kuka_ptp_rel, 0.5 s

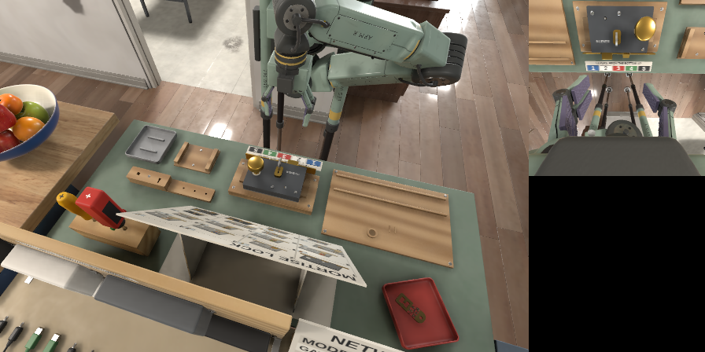R joints -79 110 40 131 40 109 110, 445 15 206, 0 1 -100, 0 -100 -1, 85. Torso joints 603. Base. Camera 931 109 687, -51 -17 -84, -28 96 -2

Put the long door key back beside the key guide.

END
